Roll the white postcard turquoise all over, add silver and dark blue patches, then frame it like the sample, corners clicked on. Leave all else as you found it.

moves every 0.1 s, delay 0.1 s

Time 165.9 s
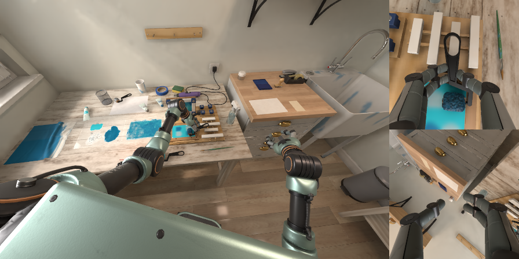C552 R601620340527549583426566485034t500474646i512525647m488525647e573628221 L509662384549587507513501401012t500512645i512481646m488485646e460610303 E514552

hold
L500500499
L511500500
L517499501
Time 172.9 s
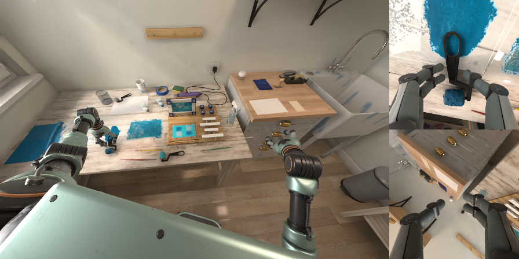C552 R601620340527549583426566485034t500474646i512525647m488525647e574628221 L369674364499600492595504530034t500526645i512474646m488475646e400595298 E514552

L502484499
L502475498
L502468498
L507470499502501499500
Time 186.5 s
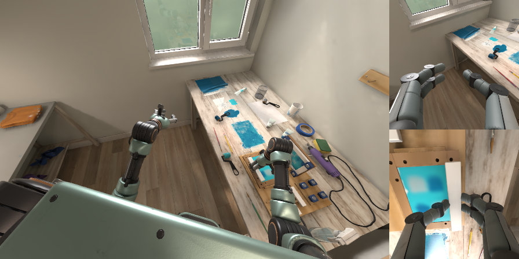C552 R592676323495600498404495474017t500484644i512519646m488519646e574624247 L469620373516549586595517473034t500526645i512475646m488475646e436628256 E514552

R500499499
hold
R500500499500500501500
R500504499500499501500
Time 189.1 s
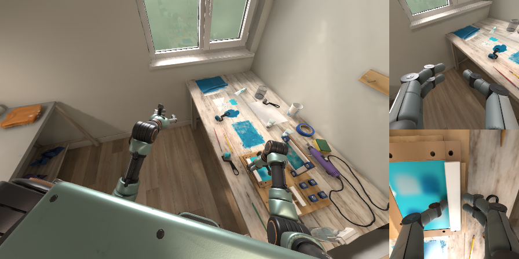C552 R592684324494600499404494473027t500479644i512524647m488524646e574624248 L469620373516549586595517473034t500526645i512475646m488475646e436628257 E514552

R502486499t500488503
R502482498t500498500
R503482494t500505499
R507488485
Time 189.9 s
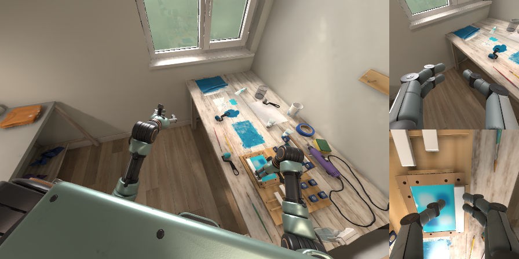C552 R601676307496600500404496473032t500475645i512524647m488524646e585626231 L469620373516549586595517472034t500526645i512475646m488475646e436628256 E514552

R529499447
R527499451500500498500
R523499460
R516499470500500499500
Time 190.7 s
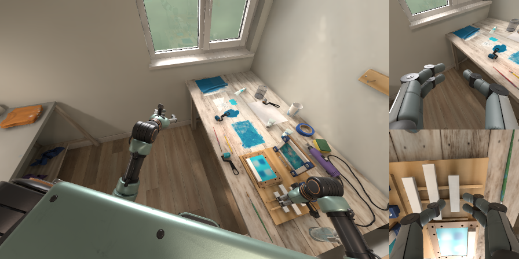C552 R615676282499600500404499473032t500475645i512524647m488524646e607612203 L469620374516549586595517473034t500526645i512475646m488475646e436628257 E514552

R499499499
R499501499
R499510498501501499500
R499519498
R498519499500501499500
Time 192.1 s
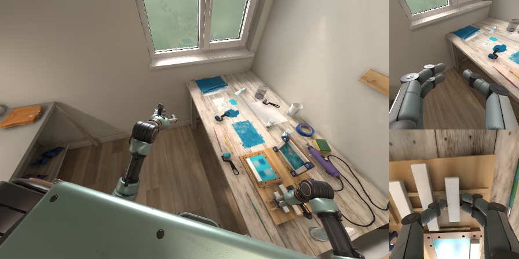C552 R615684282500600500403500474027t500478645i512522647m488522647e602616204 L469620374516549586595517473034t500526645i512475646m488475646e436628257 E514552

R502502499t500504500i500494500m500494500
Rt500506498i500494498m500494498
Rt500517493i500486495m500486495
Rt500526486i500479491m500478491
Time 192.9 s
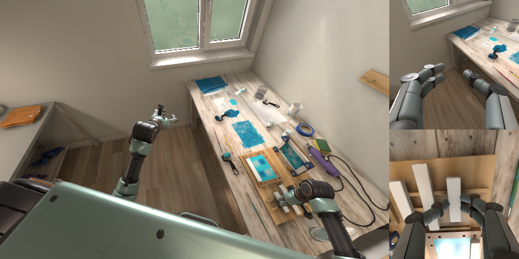C552 R615683282500600500403500475018t500483644i512518646m488518646e603615204 L469620374516549586595517473034t500526645i512475646m488475646e436628257 E514552

R498483507500515501500
R497489515501528501500
R496496522501539500500
R496499525501545501500
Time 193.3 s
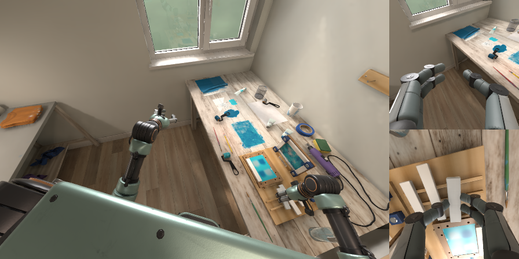C552 R615676286500600501400500497018t500484644i512518646m488518646e605615206 L469620374516549586595517473034t500526645i512475646m488475646e436628257 E514552

R495499526501548501500
R495499527502549501500
R495499526502548502500
R496499522501543502500
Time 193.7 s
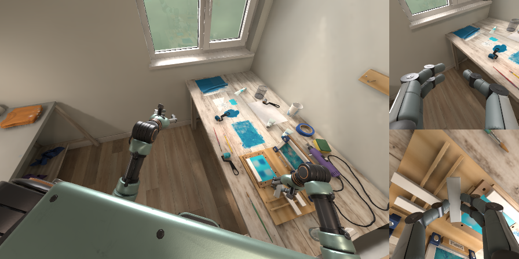C552 R613676297499600503422498563018t500484644i512518646m488518646e598620217 L469620373516549586595517473034t500526645i512475646m488475646e436628256 E514552

R497498519501536502500
R498498515501528501500
R498499509501518501500
R499499503500509500500
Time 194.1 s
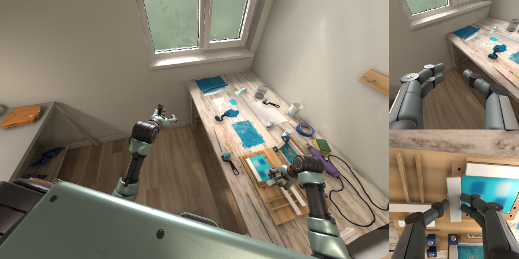C552 R612676306498600505466495594018t500484644i512518646m488518646e594622226 L469620373516549586595517473034t500526645i512475646m488475646e436628256 E514552

R499499500
hold
hold
R499504499
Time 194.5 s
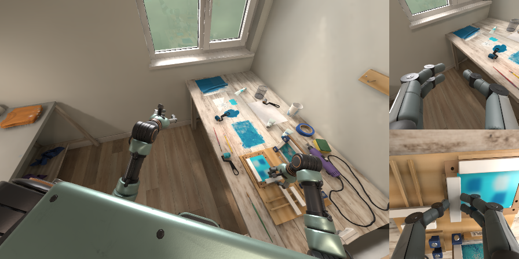C552 R612676307499600505474495596018t500484644i512518646m488518646e593623227 L469620373516549586595517473034t500526645i512475646m488475646e436628256 E514552

R499509499
R499510499501500500500
R500509499
R500507500
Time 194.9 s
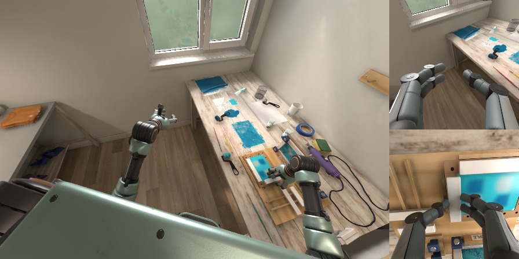C552 R612679307499600505474495596018t500484644i512518646m488518646e592623227 L469620373516549586595517473034t500526645i512475646m488475646e436628256 E514552

R499504500
R499503500
R499505499
R500505499
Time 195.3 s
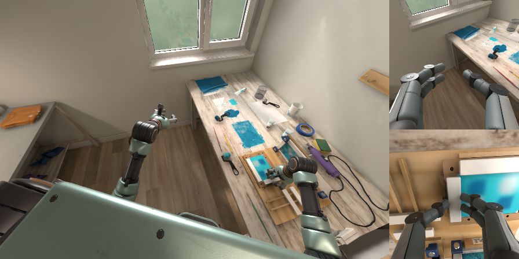C552 R612682307499600505474494596018t500484644i512518646m488518646e591623227 L469620373516549586595517473034t500526645i512475646m488475646e436628256 E514552

R500504499t500527486i500476490m500476490
hold
R499501499
hold
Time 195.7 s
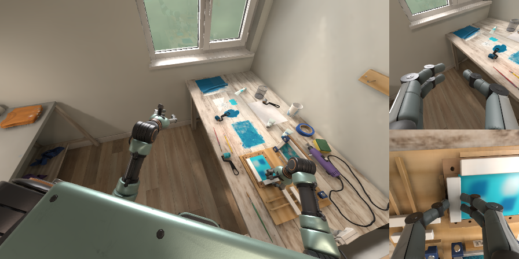C552 R612684307499600506474494596017t500484644i512518646m488518646e591624227 L469620373516549586595517473034t500526645i512475646m488475646e436628257 E514552

hold
Rt500514495i500488496m500487496
Rt500499500i500499500m500499500
Rt500498500i500501500m500501500
Rt500498500i500503500m500503500
Rt500498500i500503500m500503500
hold
Ri500503500m500503500
hold
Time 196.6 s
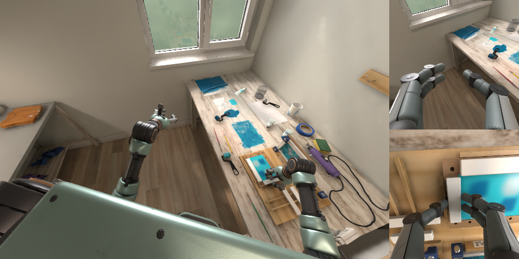C552 R612684307499600506474494596024t500480644i512521646m488521646e591624227 L469620373516549586595517473034t500526645i512475646m488475646e436628257 E514552

R500496500t500498500m500503500
R500489500t500497501i500503501
R500483499500499500500i500501501
R500481498500498500500t500498501
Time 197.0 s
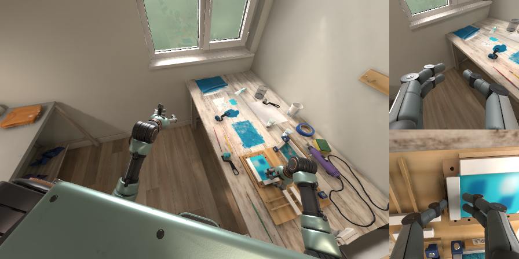C552 R612680307499600506473494596029t500477645i512524647m488524646e592623227 L469620373516549586595517473034t500526645i512475646m488475646e436628256 E514552

R503484494500492499500t500498500
R506492490500483499500
R509497485499472499500t500499500
R513498482499463498500
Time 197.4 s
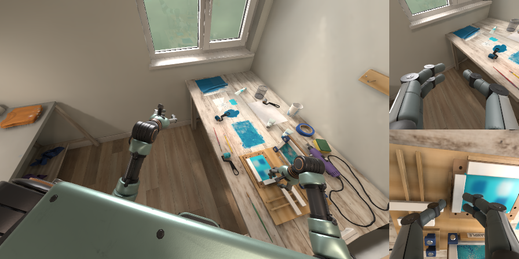C552 R614676304499600505457495590031t500476645i512524647m488524646e595622224 L469620373516549586595517473034t500526645i512475646m488475646e436628256 E514552

R515499478499456498500
R515499477499455498500
R516498477499454498500
R515498477499455498500
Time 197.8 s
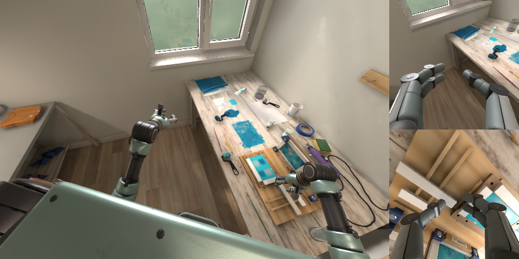C552 R620676295499600503411498545031t500475645i512524647m488524646e603618217 L469620373516549586595517473034t500526645i512475646m488475646e436628256 E514552

R514499479499458499500
R512499482499463499500
R509499486499471499500
R506499490499480500500
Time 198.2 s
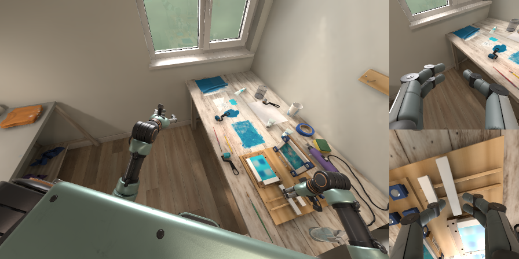C552 R626676286500600501401500484031t500475645i512524647m488524646e612610208 L469620373516549586595517473034t500526645i512475646m488475646e436628257 E514552

R503498494500488500500
R501498497
R500499498500499500500
hold
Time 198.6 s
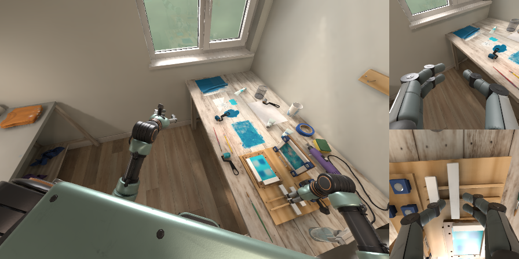C552 R627676285500600501404500473031t500475645i512524647m488524646e613608207 L469620373516549586595517473034t500526645i512475646m488475646e436628257 E514552

hold
R499510499
R498519499499501499500
R498520499
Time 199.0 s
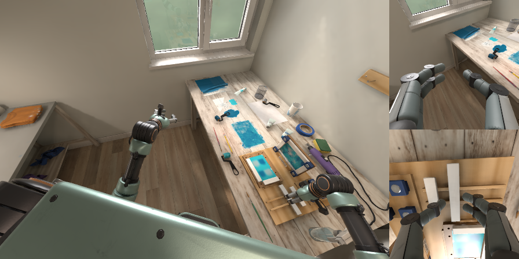C552 R627680285500600500404500474031t500475645i512524647m488524646e610611208 L469620373516549586595517473034t500526645i512475646m488475646e436628257 E514552

R499515499
R500508499
hold
hold
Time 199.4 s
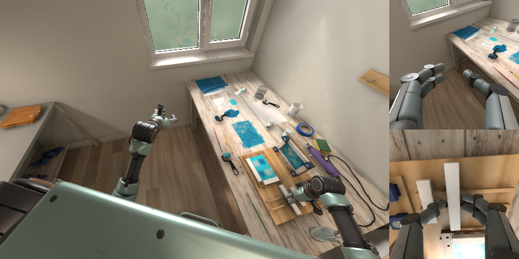C552 R627684285500600500403500474031t500475645i512523646m488524646e608613209 L469620374516549586595517473034t500526645i512475646m488475646e436628257 E514552

hold
Rt500504500i500496500m500497500
Rt500505500i500495500m500496500
Rt500505500
Rt500505500i500495500m500496500
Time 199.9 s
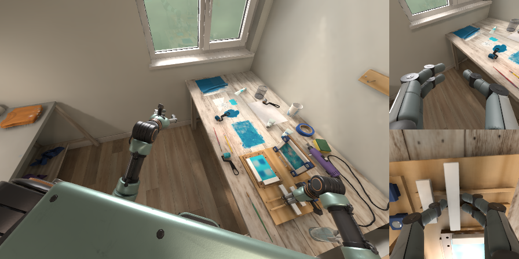C552 R627684285500600499403500474025t500480645i512522646m488521646e608613209 L469620374516549586595517473034t500526645i512475646m488475646e436628257 E514552

Ri500495500m500496500
Rt500501500
Rt500501500i500499500m500500501
Rt500513495i500491497m500492497
Rt500524489i500483494m500484494
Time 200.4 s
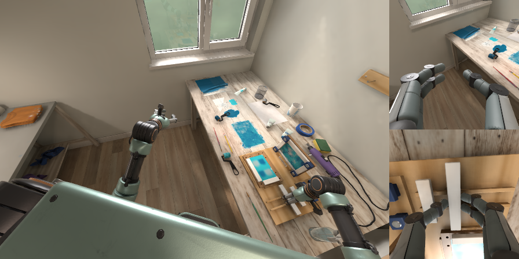C552 R627684285500600499403500474022t500481646i512520647m488520647e608613209 L469620374516549586595517473034t500526645i512475646m488475646e436628257 E514552

Rt500529485i500478491m500478491
R500499499t500526486
R501491499t500525487i500478491
R501482500501499500500
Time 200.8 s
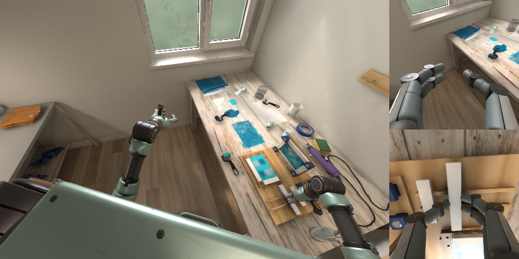C552 R627684285500600499403500474018t500485645i512519646m488519646e608613209 L469620374516549586595517473034t500526645i512475646m488475646e436628257 E514552

R500480504t500524488
R498483511500500500500
R496489522
R494496532500500501500
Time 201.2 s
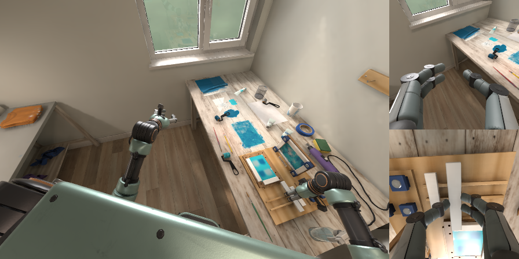C552 R627676289500600500404500473018t500484645i512519646m488519646e611611210 L469620374516549586595517473034t500526645i512475646m488475646e436628257 E514552

R493499544500500502500
R491499553499500502500i500479492m500479492
R490499555499500501500t500523488
R491498554500500501500
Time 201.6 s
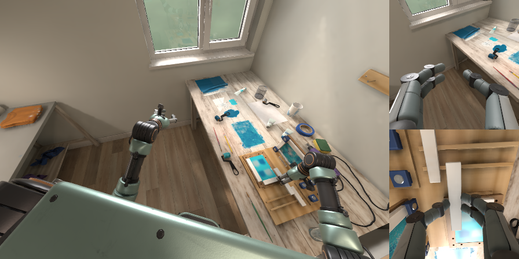C552 R624676309497600499404497473018t500485645i512519646m488519646e602618230 L469620373516549586595517473034t500526645i512475646m488475646e436628257 E514552

R492498548500500501500
R493498538500500501500
R495498528
R497499518
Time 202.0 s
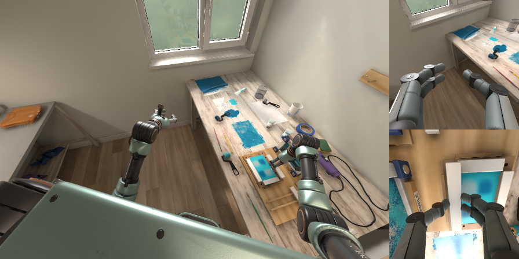C552 R621676329495600498404494473018t500484645i512519646m488519646e594615256 L469620373516549586595517473034t500526645i512475646m488475646e436628256 E514552

R498499509
hold
hold
hold
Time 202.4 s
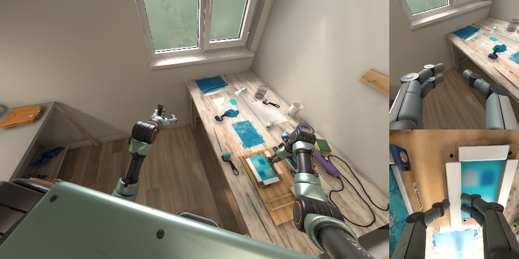C552 R621676332495600499404495473018t500484645i512519646m488519646e593614259 L469620373516549586595517473034t500526645i512475646m488475646e436628256 E514552

R501504498
R502509498500501501500
R502510498
R501508499
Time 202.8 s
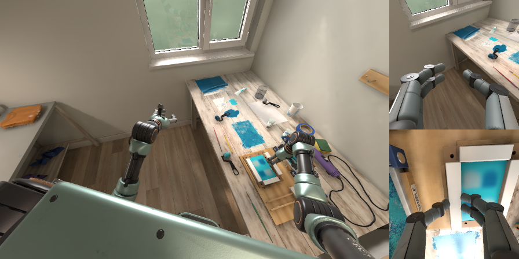C552 R621679331494600498404494474018t500484645i512519646m488519646e594613259 L469620373516549586595517473034t500526645i512475646m488475646e436628256 E514552

R499506499
R498504499
R499504499
R499504500
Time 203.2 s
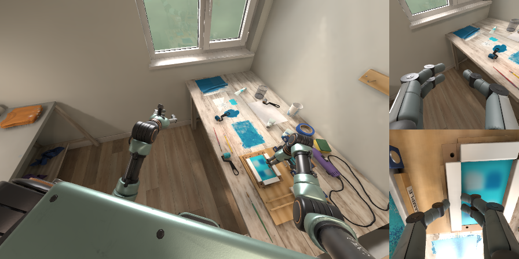C552 R621682331494600499404494474018t500484645i512519646m488519646e593613259 L469620373516549586595517473034t500526645i512475646m488475646e436628256 E514552

R500505499
R500504499
hold
R500502499
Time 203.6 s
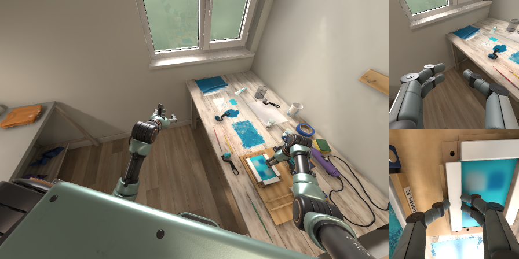C552 R621684332494600499404494474018t500485644i512519646m488519646e593613260 L469620373516549586595517473034t500526645i512475646m488475646e436628256 E514552

Ri500478491m500478491
hold
Rt500518492i500483494m500483494
Rt500506498i500494499m500494499
Rt500499500i500501500m500501500
Rt500498500i500502500m500502500
Rt500497500i500503500m500503500
Rt500497500i500503500m500503500
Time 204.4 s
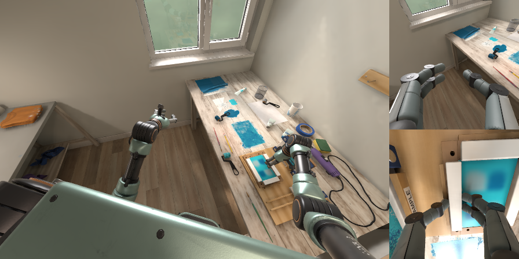C552 R621684332494600499404494474022t500482645i512521646m488522646e593613260 L469620373516549586595517473034t500526645i512475646m488475646e436628256 E514552

hold
Ri500503500m500503500
R499499499
R499492498
R500484498t500497500i500500501m500500501
